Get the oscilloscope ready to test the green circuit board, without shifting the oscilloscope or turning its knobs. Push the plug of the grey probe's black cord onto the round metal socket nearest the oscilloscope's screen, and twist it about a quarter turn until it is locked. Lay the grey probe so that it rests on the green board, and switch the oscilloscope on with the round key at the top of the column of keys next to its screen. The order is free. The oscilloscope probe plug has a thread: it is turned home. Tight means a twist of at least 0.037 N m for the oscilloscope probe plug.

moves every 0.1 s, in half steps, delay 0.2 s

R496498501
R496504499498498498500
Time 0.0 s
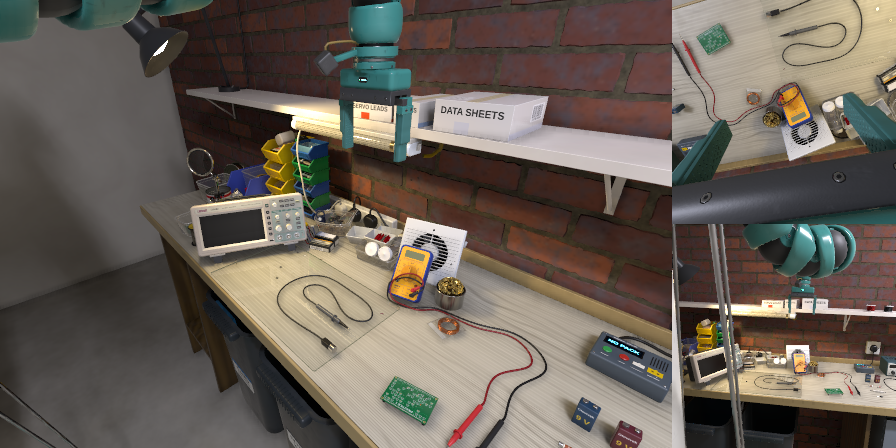C527 R511542398500600500434500575110e478476353

R498512498496492499460
R498526498489484496460
R496542499483476495460
R496560501476464492476
R494576499470456491500
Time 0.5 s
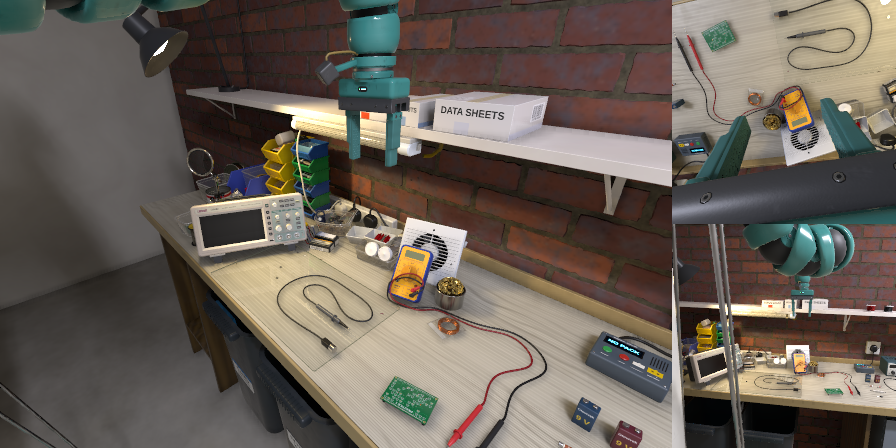C527 R511548397502600493426507567050e476477358

R491586497466450490500
R491588495464446490500
R486586492462446491500e462592549
R480584489460446493500e459594546
R475582486459446495500
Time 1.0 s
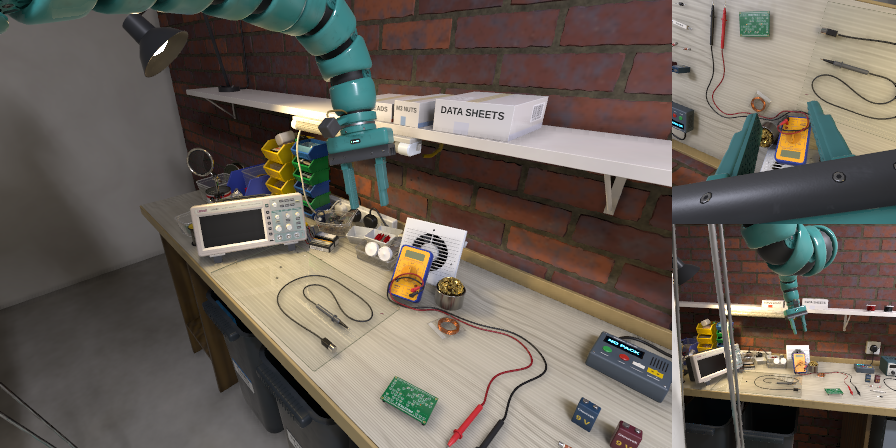C527 R510571396518592467406527523046e468488376

R469576483457446496500
R460566481455448498500
R455556474453452500500
R447548467454456504500
R441542468454460506500
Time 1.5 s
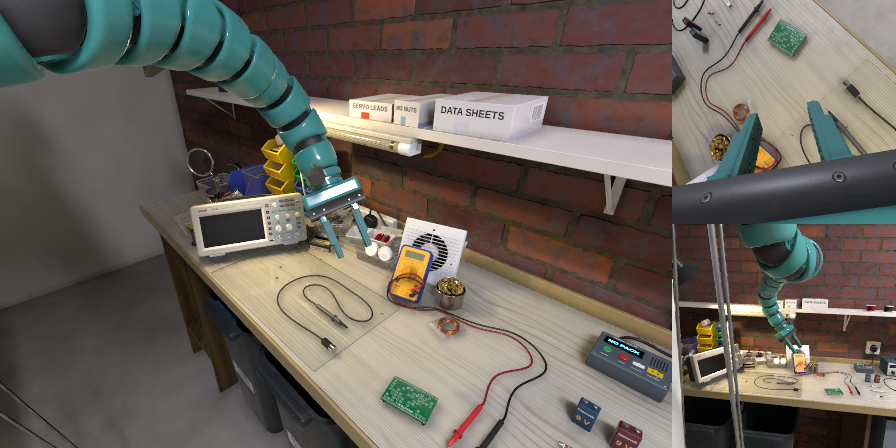C527 R503590392539576448408527471046e457502389

R443532467456466506500
R453522474464472504500
R464514480474480505500
R475508486482488503500
R485504495492494501500
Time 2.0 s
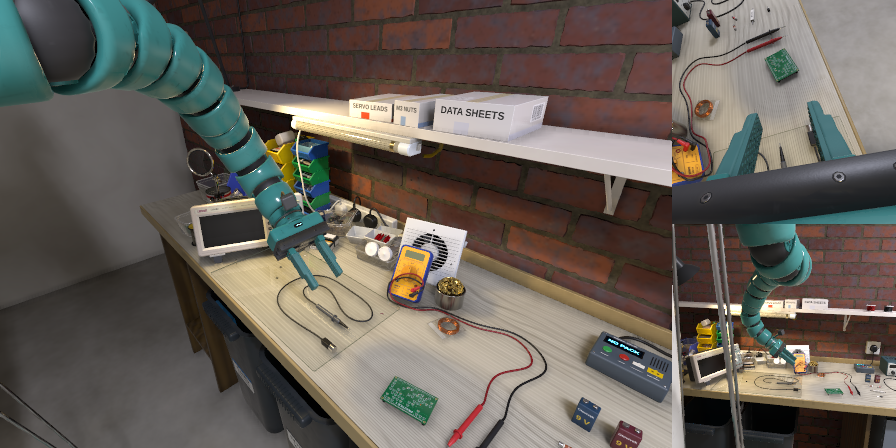C527 R490599384554557438423505437046e442515396

R494500499498498500500
hold
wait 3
R496498501
R494498499
hold
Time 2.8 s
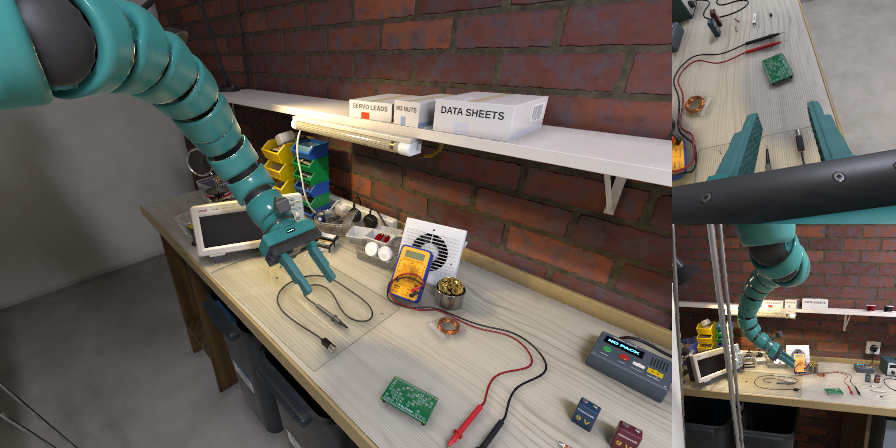C527 R487600383556554437425500434046e438518397

hold
hold
R498502500
R496516501e500520502
R496532501e501536504
R498544500e502548502
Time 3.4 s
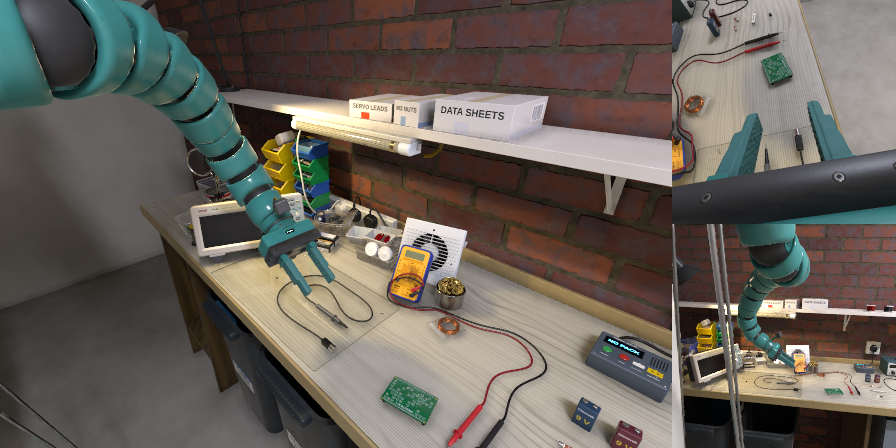C527 R487602382556554437425500434046e438519397

R498546500e502550502
R496540501e500544502
R498532502e500536502
R498534500e500538500
R498536500e500542500
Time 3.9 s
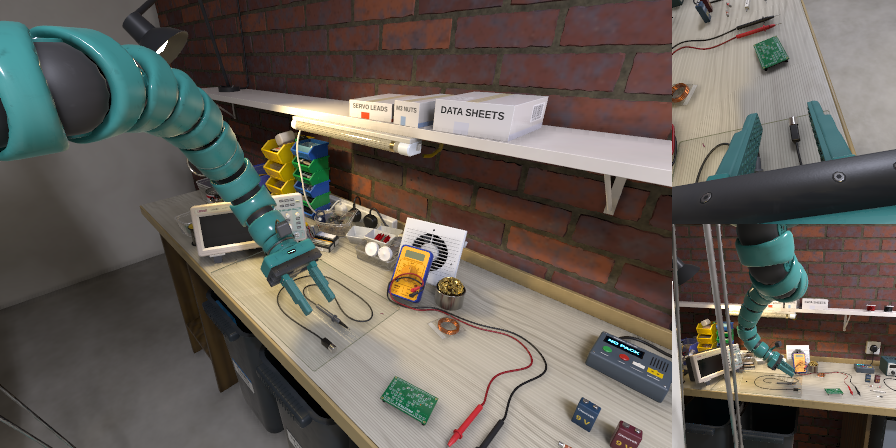C527 R487614383556554437425500434046e438531397

R498530500e500534500
R498516500e500520502
hold
hold
hold
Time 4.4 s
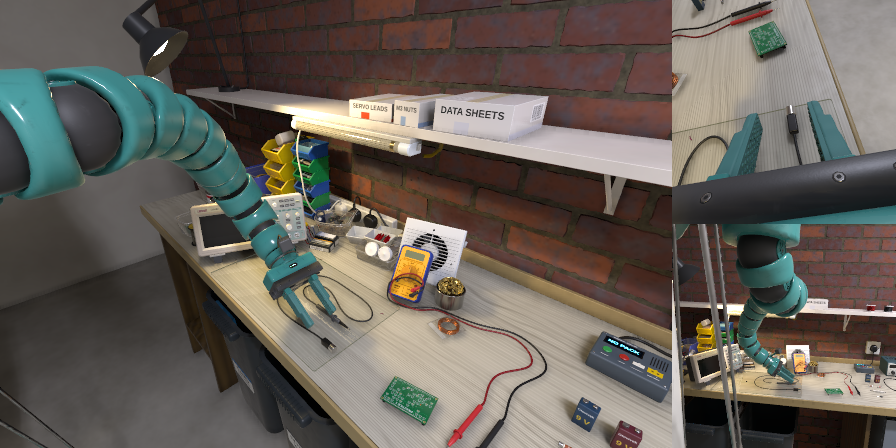C527 R487620383556554437425500434046e438537397

hold
R497506496500500500482
R501516492
R504530489498502500500
R506540487
R507540484
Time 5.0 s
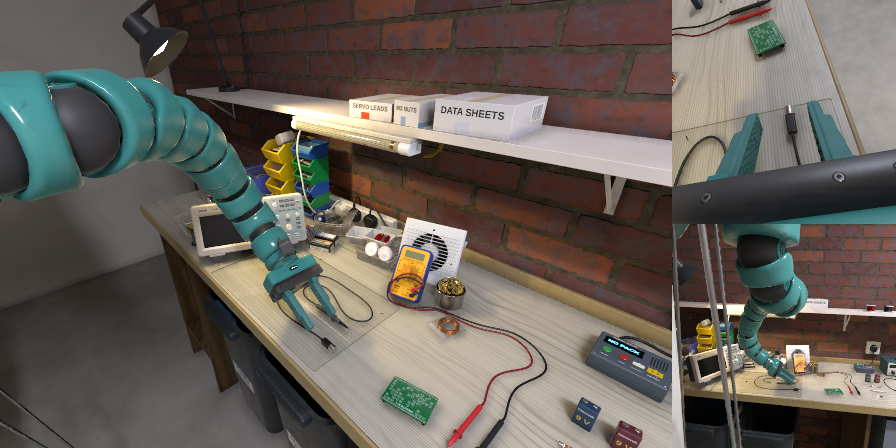C527 R488623381555554437425500434040e440541396

R505534485
R503522491
R500510498
R498504500
hold
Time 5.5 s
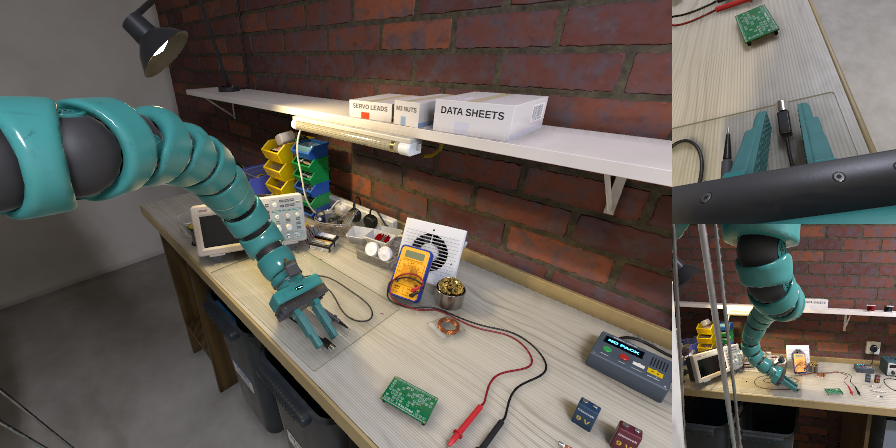C527 R489631378555554436424499435028e442548395

hold
R498498498500500500472
hold
hold
hold
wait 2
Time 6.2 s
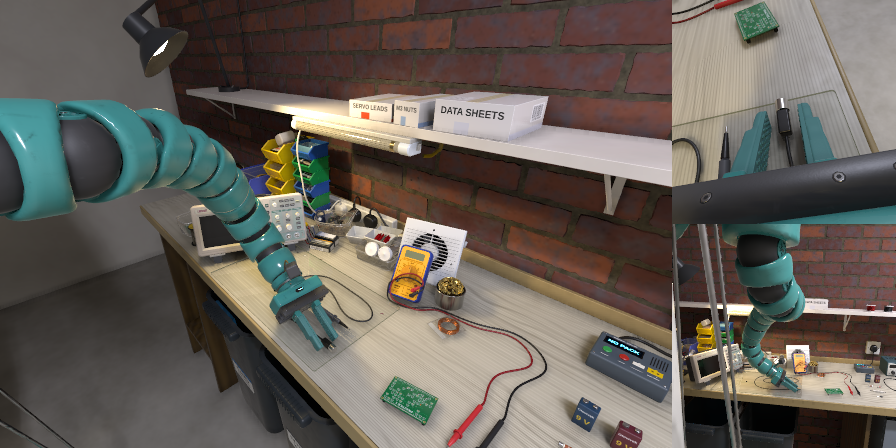C527 R490632378555554436425499434016e442549395

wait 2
R498492500
R498484500502502500500
R495474505504504501500
R494468513507510503500
R492464526515520505500
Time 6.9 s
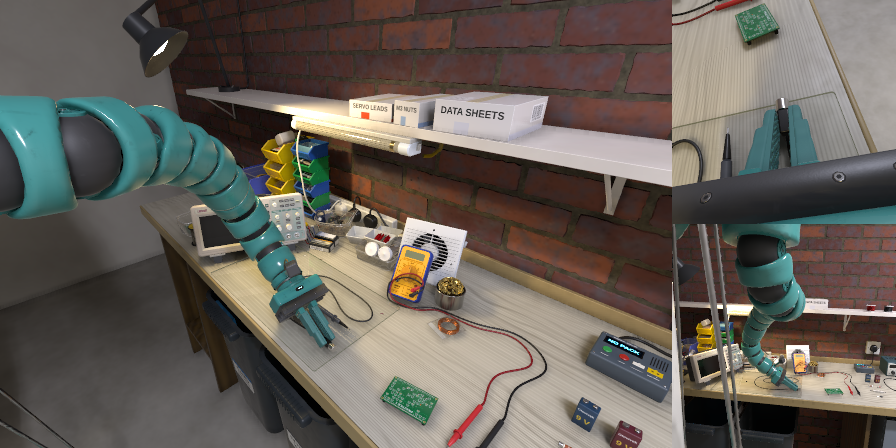C527 R489630378554555436424500435011e442545395

R488466537524530508500
R485474551532540511500e543460488
R481482566541548515500e553474478
R481488575548554516500
R480492581550556518500
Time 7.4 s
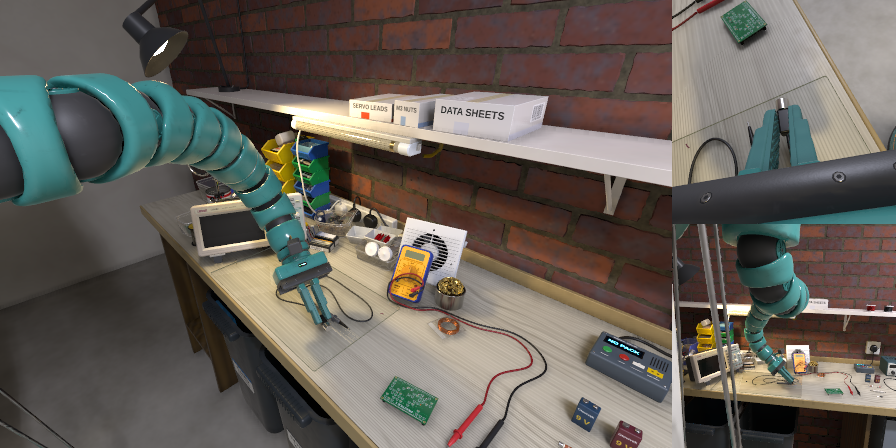C527 R487622388533571438410505457011e450535394

R478496583552556517500e553500464
R480494583550556518500e549506465
R480492585550556520500e543518458
R479496585551556522500e532540452
R476498583549558522500e514562451
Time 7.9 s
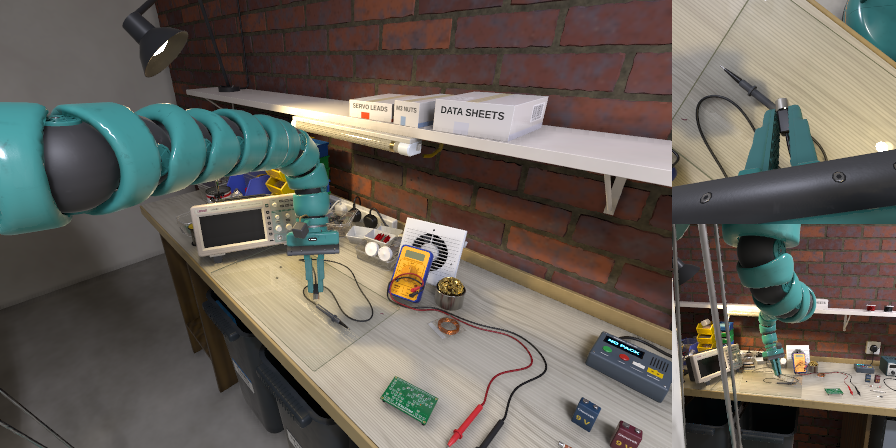C527 R482620410495595470400498508011e462535385

R476498581549558522500
R477498575547556522500
R477500567545554523500
R474502561542554521500
R474502557540554521500
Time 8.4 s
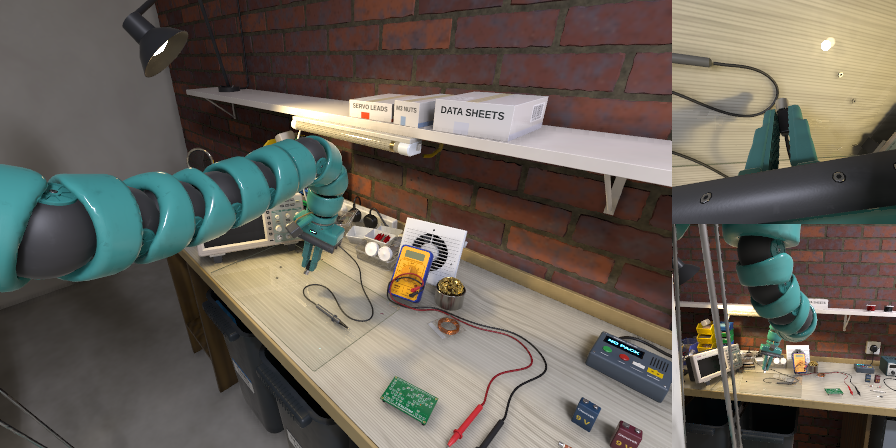C527 R477619430474595516416470546011e462550375

R473502552538552520500
R474502545538550518500
R471500542537550516500
R469500542537554516500e390582489
R464502539539558515500e376584487
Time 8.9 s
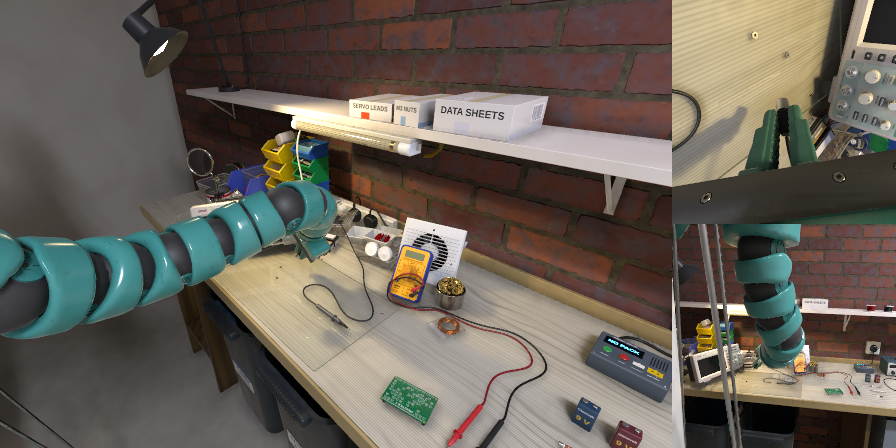C527 R470619446477574564455434560011e439573369

R462500537541560513500
R457498532541562513500
R464498525537558512500
R468500516528550509500
R477500510519538507500
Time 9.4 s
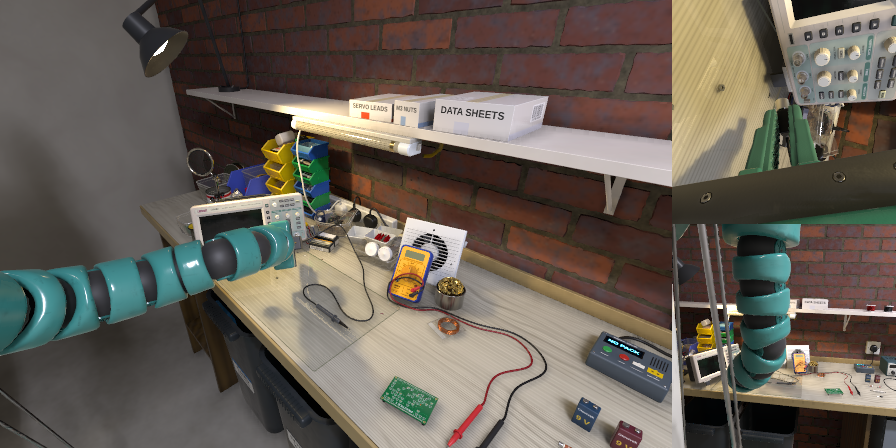C527 R461619456511544589495411545011e404587368

R485498507513524504500
R490500502506512501500
hold
R496498501
R496498501500500500500
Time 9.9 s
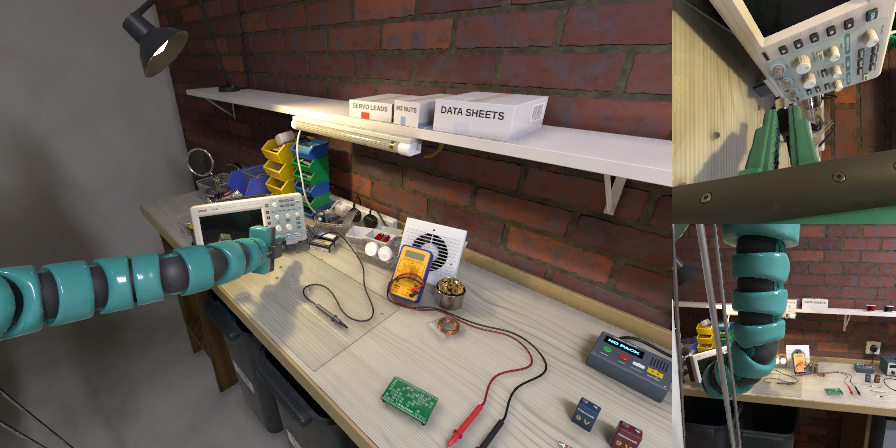C527 R457619458531533589508406532011e392588368

hold
R496500503
R494500509
R493502516500502500500
R489504520
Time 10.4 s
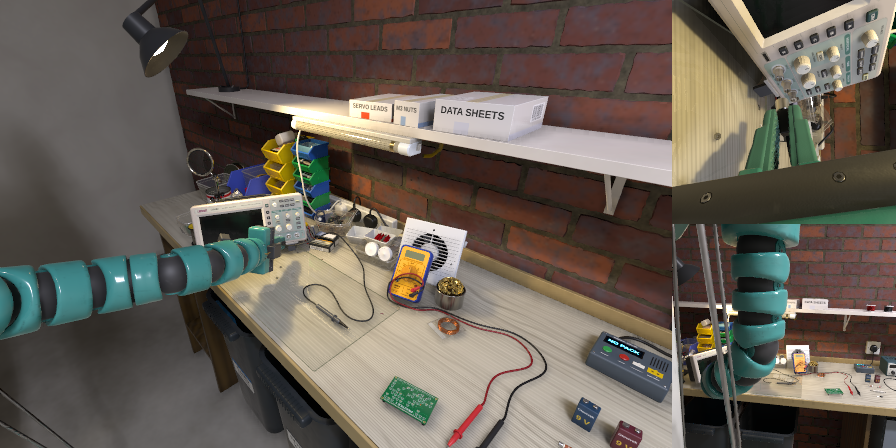C527 R457619458531533589509406532011e392588369

R489504520
R491504518
R492502514
R494502509
R495500507
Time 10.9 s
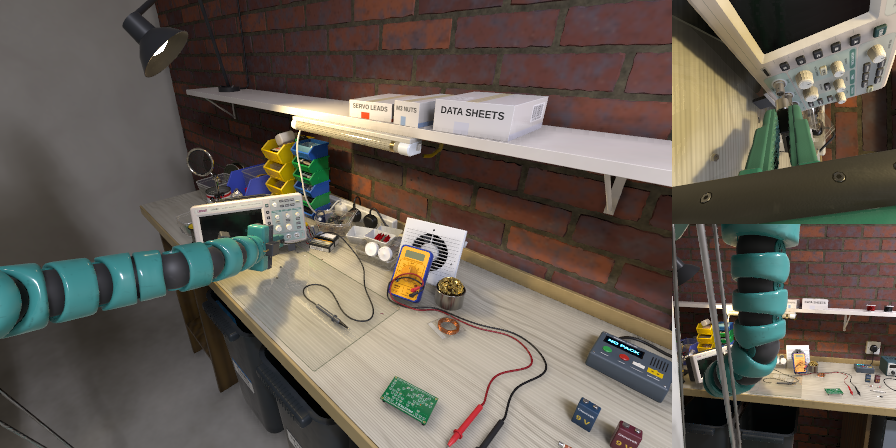C527 R455620463532533589509406532011e393588371

R495500505
hold
hold
R496498503498502511500
R496498503494506521500e502480512
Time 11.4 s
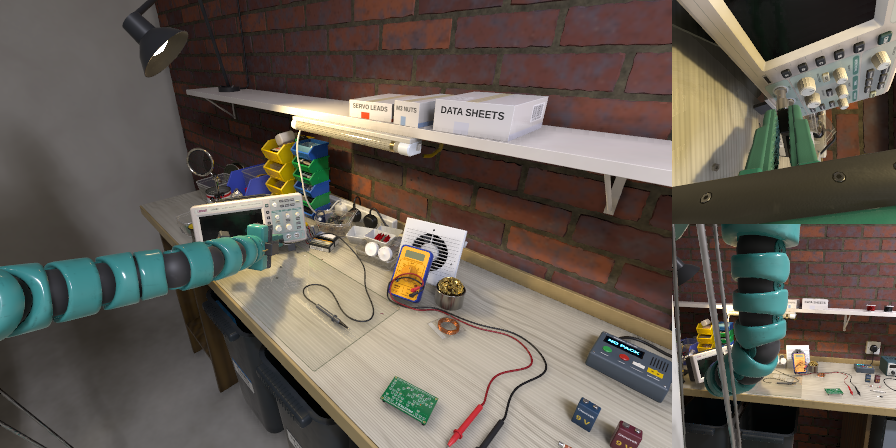C527 R455620464532533589509406532011e393588371

R498498502493508528500
R496498503491508532500e511476514
R498498502490510534500e515480514
R498498502490510534500e521486513
R498498502490510534500e524490512
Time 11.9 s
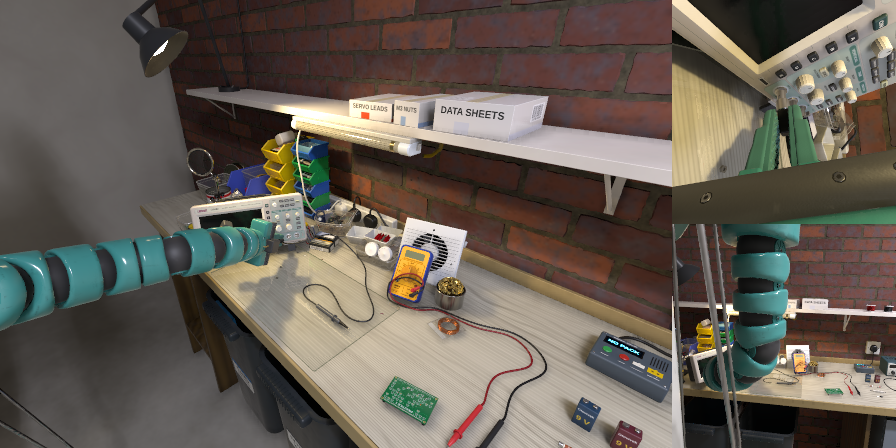C527 R455620464530544585529411536011e394582374

R498498502490512534500e528496511
R498498502490512534500
R498498502490512534500
R498498500490512534500e537482514
R498498500490510534500
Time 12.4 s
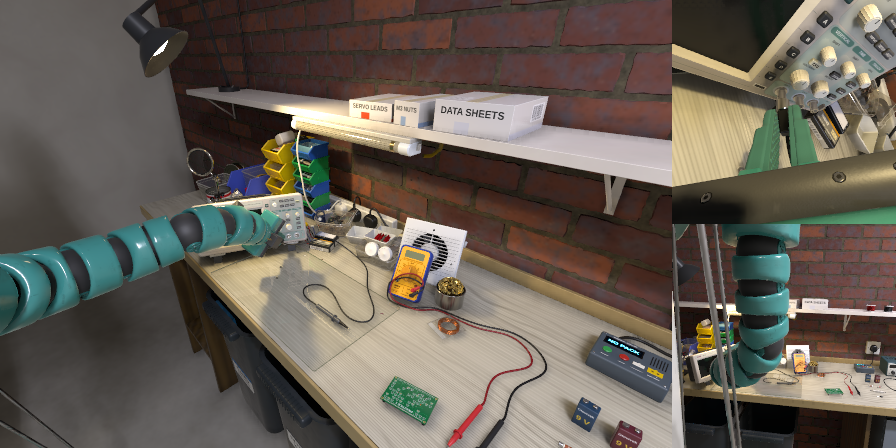C527 R455620464520561577559430540011e401579377

R498498502490512534500e543492511
R498498500490512534500
R498498502490510534500
R498498500490512534500
R498498500489512532500
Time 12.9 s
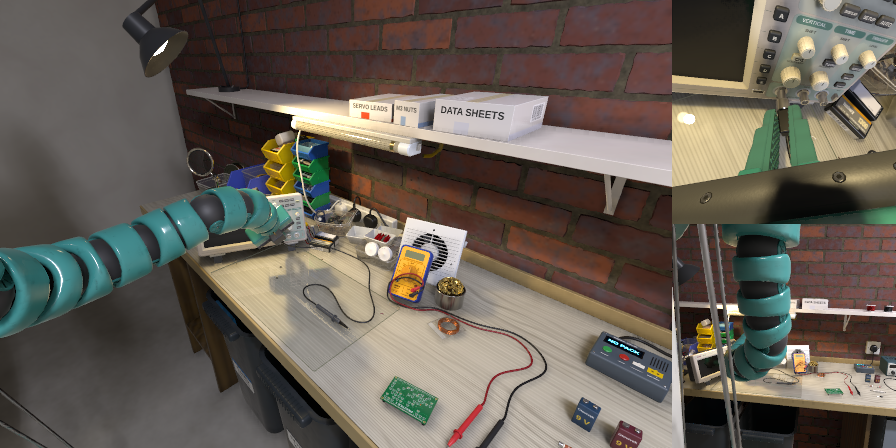C527 R455620465504573568584460538011e415574381

R498498502490510534500
R498498502490510534500
R498498502490510534500
R498498502492510534500
R498498500491510532500
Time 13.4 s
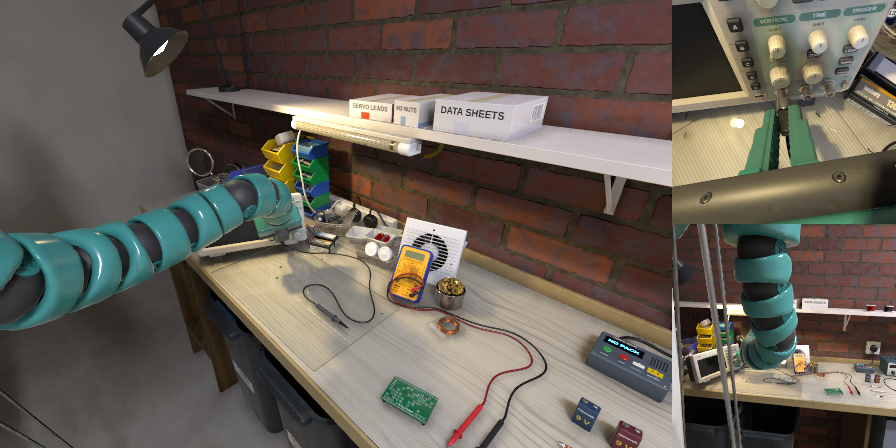C527 R455620465486578561595493531011e434567381

R498500500491510530500
R498500500494508525500
R498498500497504515500
R496498501499502504500
hold
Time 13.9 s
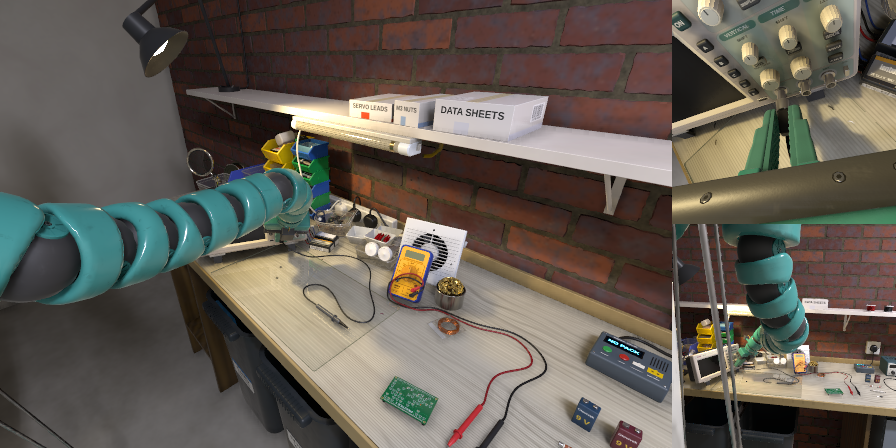C527 R456620465470577557595520523011e448561380

hold
R498498500500500500512
hold
hold
hold
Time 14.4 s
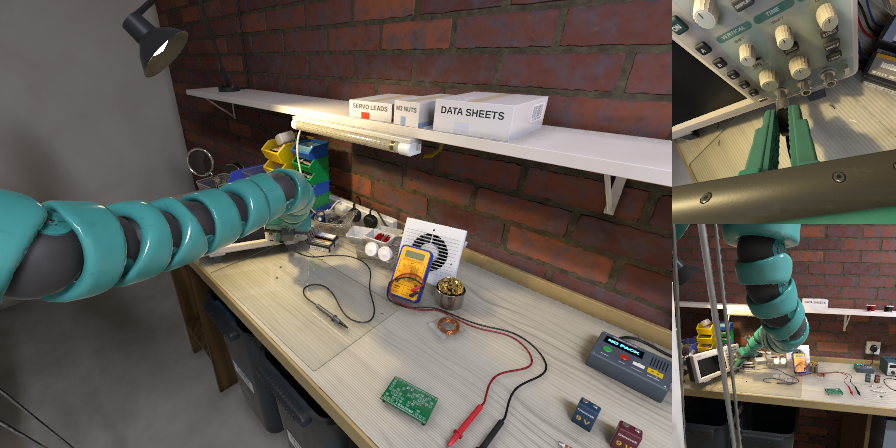C527 R456620465470577557595521522011e449561380

hold
R498492500
R498486502
R497474505501498496500
R492464510503496491477
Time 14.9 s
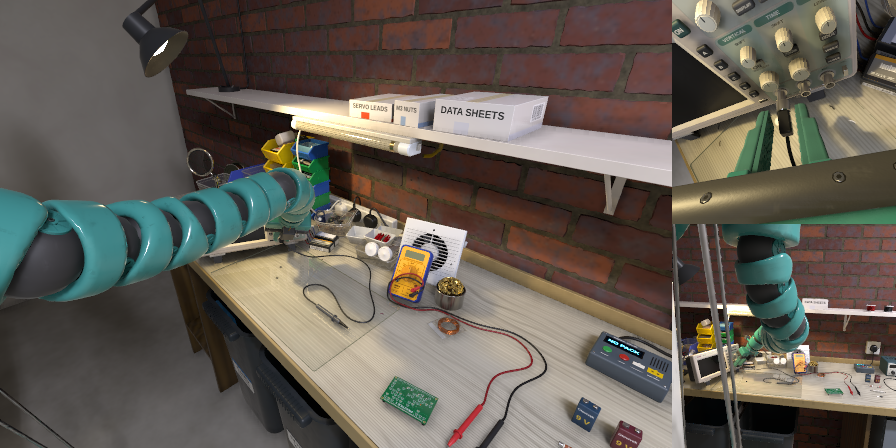C527 R456619465470576557595521522023e449561380

R484458513507494484500e464490504
R480456516510494476500
R473456517512492474500e420504516
R475456519512492474500e417510525
R473464517510492474500e419512526
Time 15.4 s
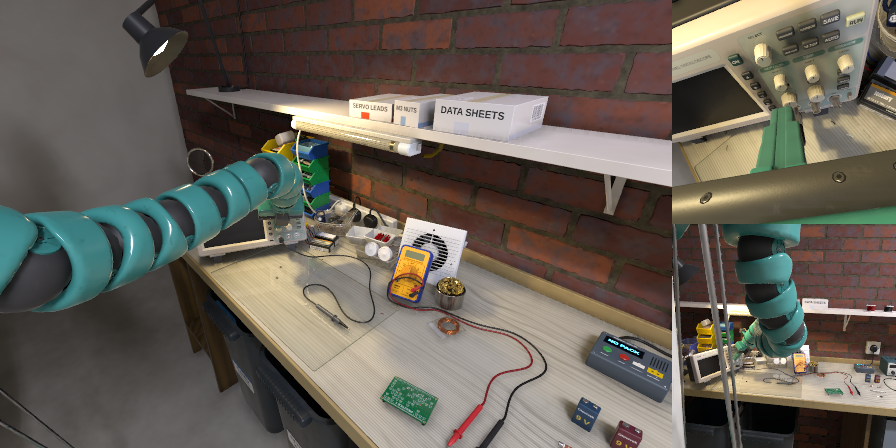C527 R453609468478577560596507527000e441559381

R476468516508494474500e429510525
R478476514507494481500
R485484509504496487500
R492490503
hold
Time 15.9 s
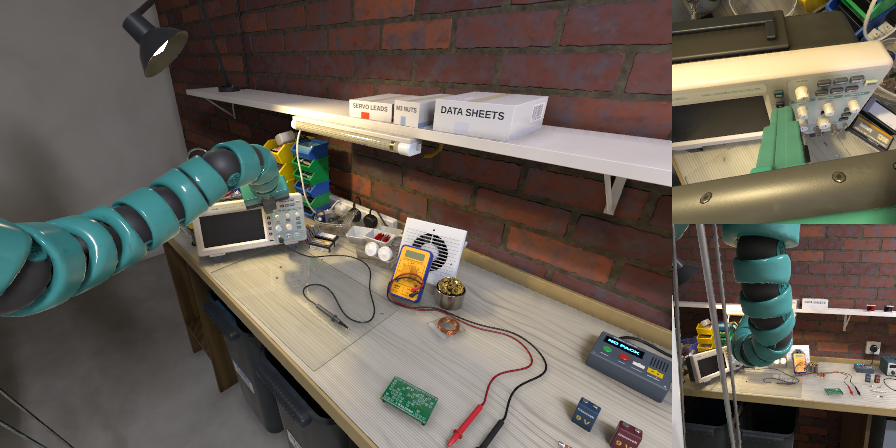C527 R448600472490575565593484533000e420561387

R496500501
hold
R498500500
R496500503
R495502507
R496504511502498500500
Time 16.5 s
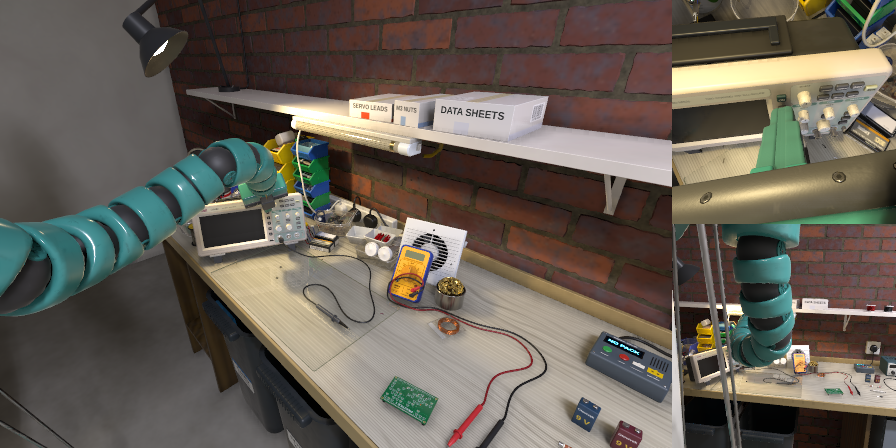C527 R447600472490575565593484533000e420561387

R496504511
R497500509
R497498507
hold
R495500505
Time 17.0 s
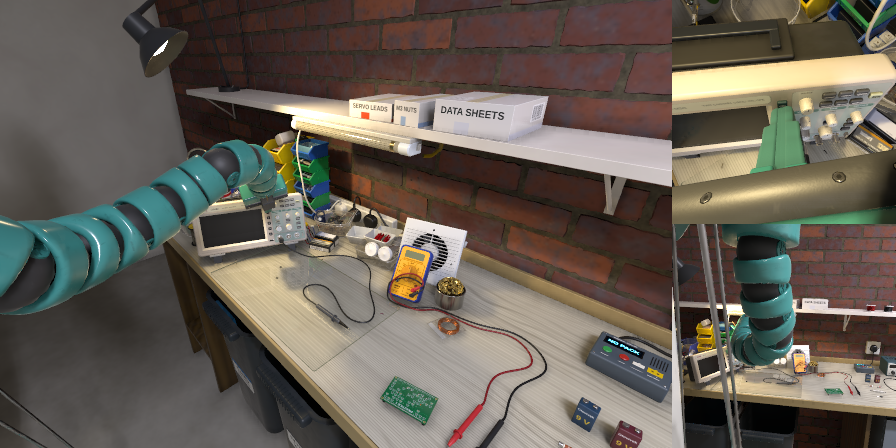C527 R447601474490575565593484533000e421561388

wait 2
R497498496
R502496487500500498500
R512498474493500497500
R523500459487498496524
R535510447477494496500
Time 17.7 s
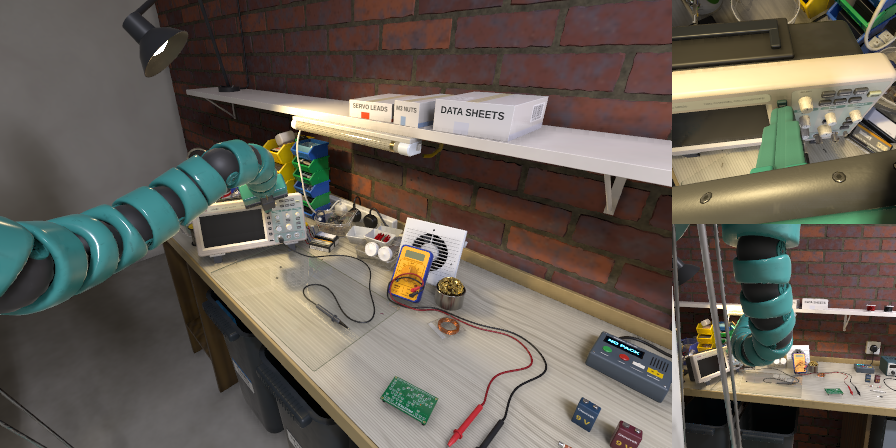C527 R447601473490575565593483534000e420561387

R546522441468492491500
R556530437459490487500
R559538433455490486500
R564536428454490482500
R563536420455490477500
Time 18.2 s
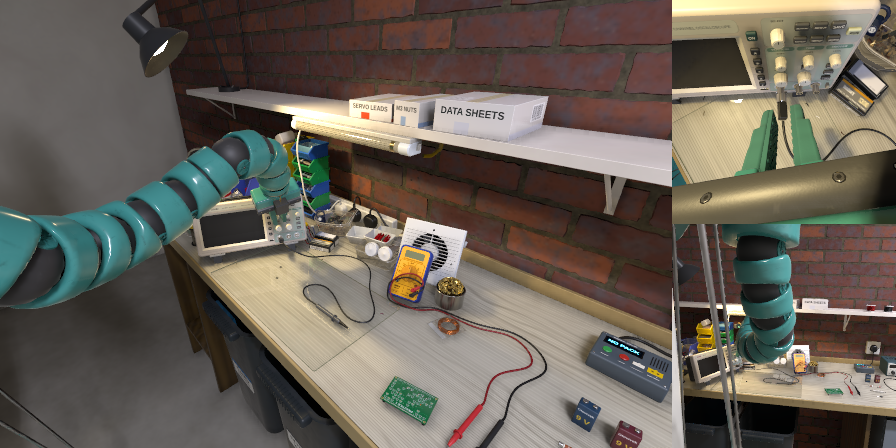C527 R460607458493591542589487544024e432556388

R560532416457490475500
R555530411459490473500
R550526406461492474500e484510499
R544522403465492476500e476514492
R539514400466492478500
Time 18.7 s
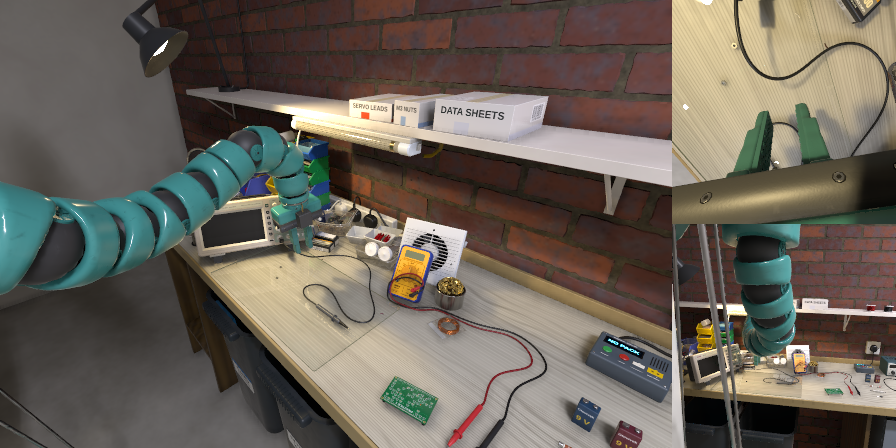C527 R477616435512599504582488556024e433557390

R533506399466494480500
R524504406471494485500
R514502420476496490500
R510498443482498491500
R504498465487498494500
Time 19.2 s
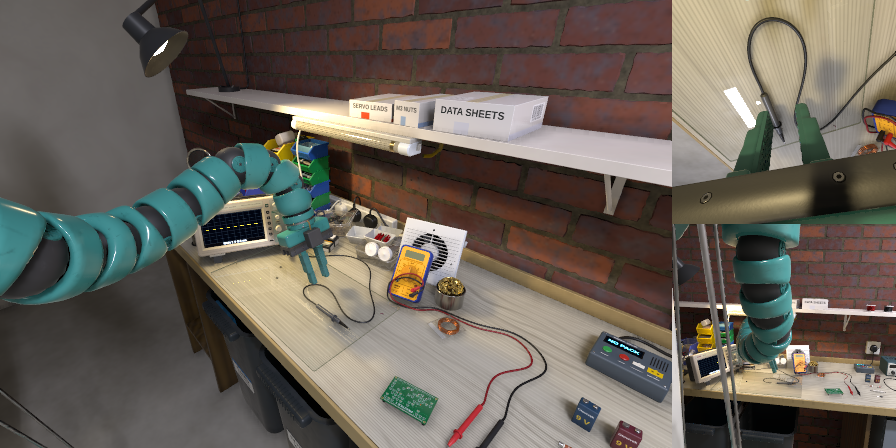C527 R486619410528593478576492564024e426565388

R499500482
hold
Re500492500
hold
hold
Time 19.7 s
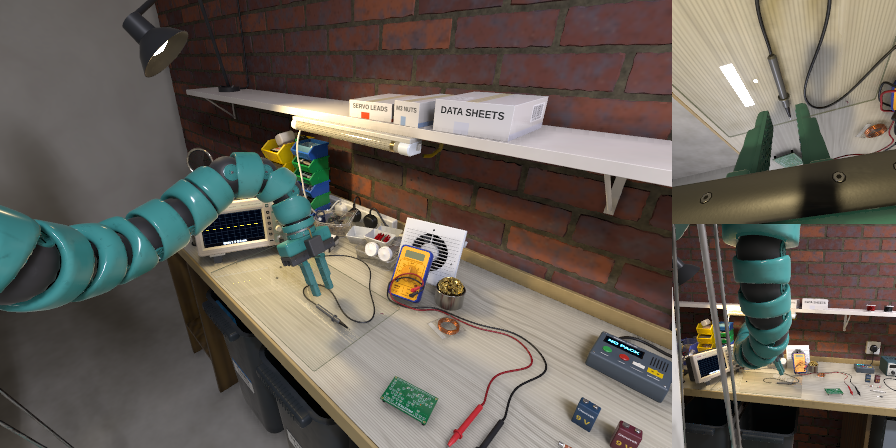C527 R487619403531590471576495565024e424566388

R500506500
R502518498
R503534495
R505546495
R505546495
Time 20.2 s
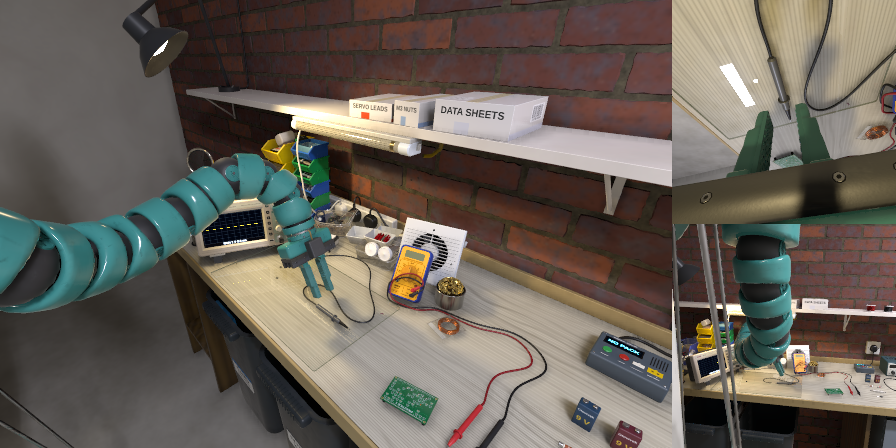C527 R488621403531590471576495565024e424566387

R503538495
R499524496
R498514498
R498504500500500500500
hold
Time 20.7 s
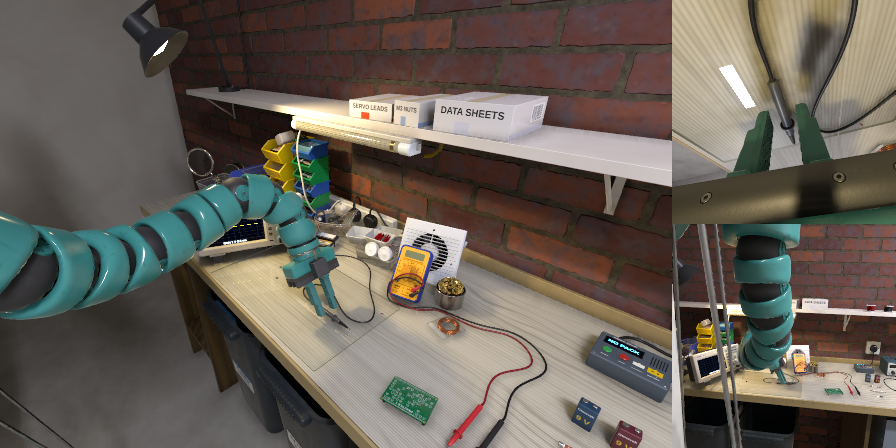C527 R489632401531590471576495565024e427572384

hold
R498498500500500500476
hold
hold
hold
hold
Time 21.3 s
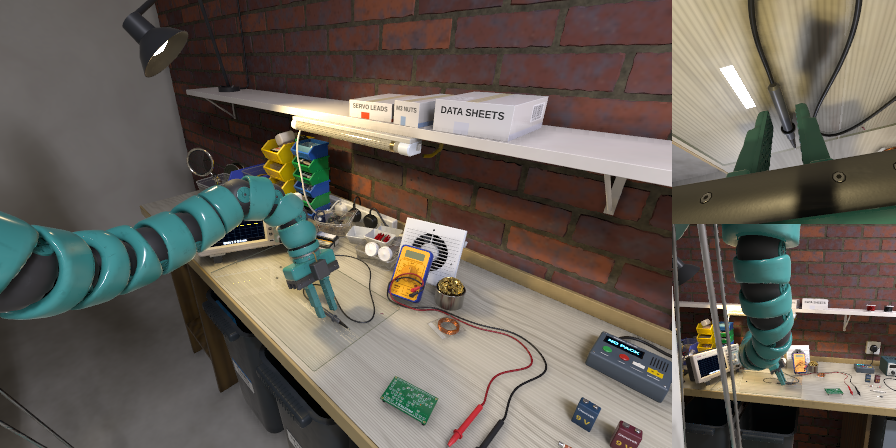C527 R489632401531590471576495565010e427572384

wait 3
R500490498
R499480496
R502468489
R509460480500498500500
R522456464500496500500
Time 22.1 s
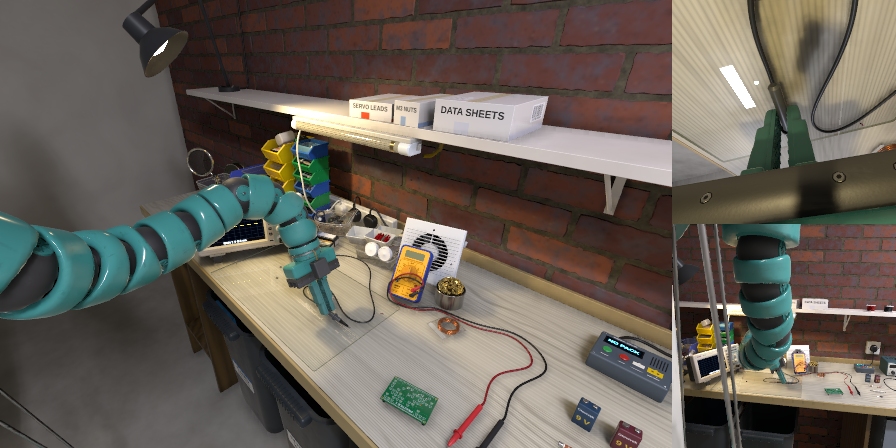C527 R489630401531591471576495565009e427571384

R533458447500494498500
R543470431500494498500
R549482420498492500500
R554492413498490500500e530508460
R552498414500490500500
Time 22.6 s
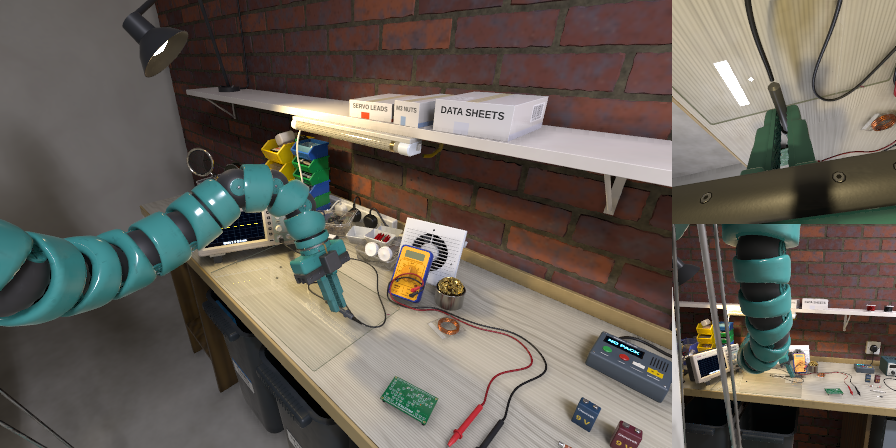C527 R498621387533591473572494569009e430571379

R552500414500490498500
R554496413500490498500
R550500418500492498500
R546506425500494498500
R538512438498496500500
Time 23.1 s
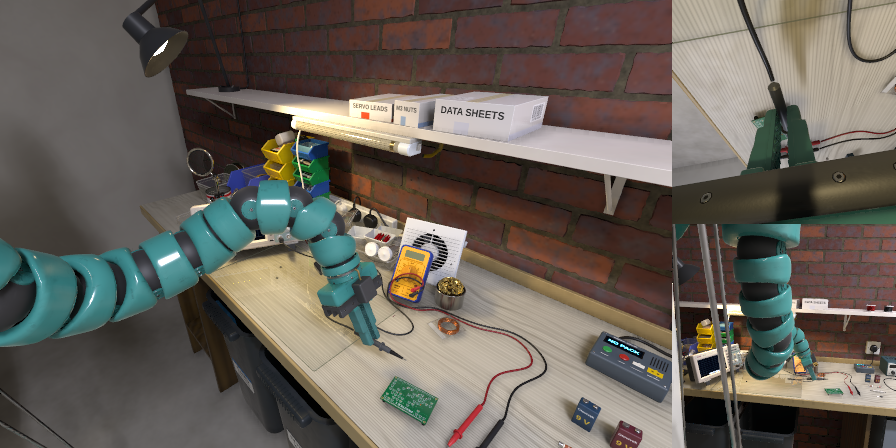C527 R513620364535591476566494575009e439574366

R528516452
R517514469500498500500
R507508481
R501502492
hold
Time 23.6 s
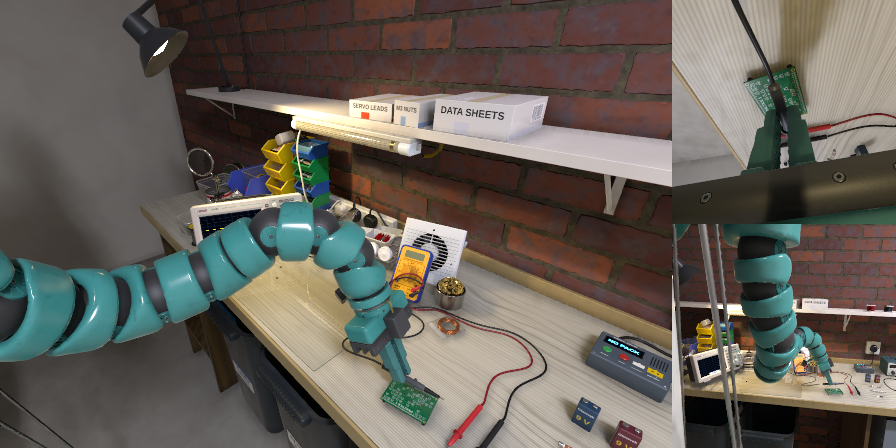C527 R521624351535591476564495577009e445577359

hold
R498506500
R498516500
R500524498
R500524498
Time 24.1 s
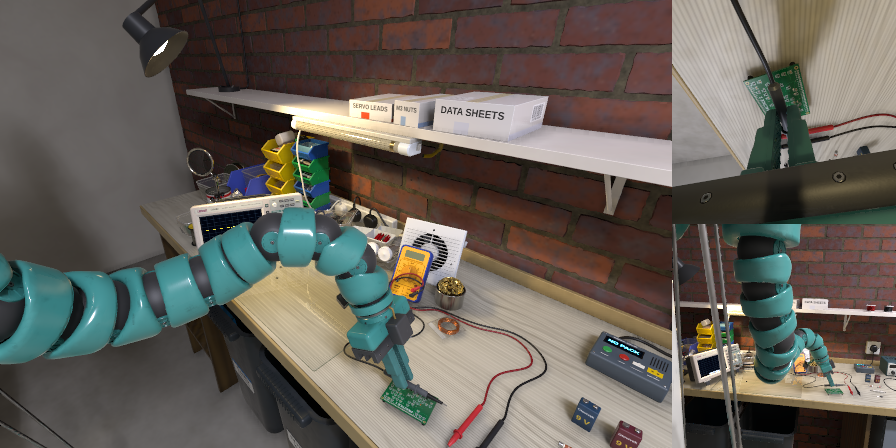C527 R522626350535591477563495577009e445577358

R500518498
R498510500
hold
hold
R498498500
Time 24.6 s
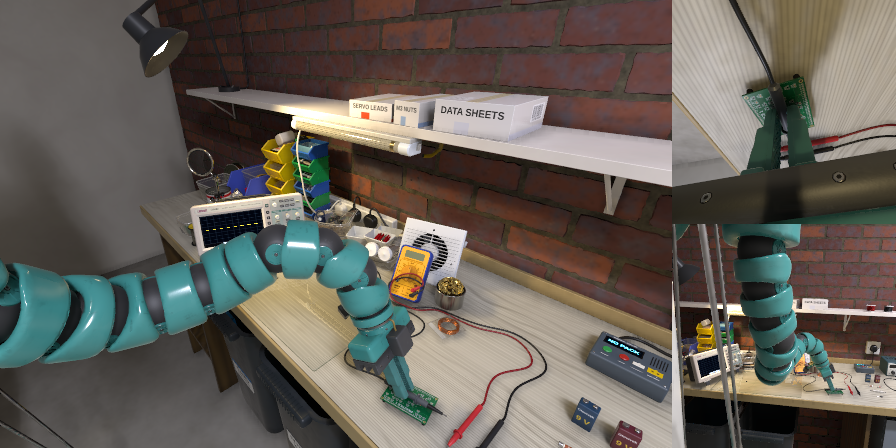C527 R522630350536590477563495577009e445580356

hold
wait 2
R496498501500500500516
hold
R498498500
hold
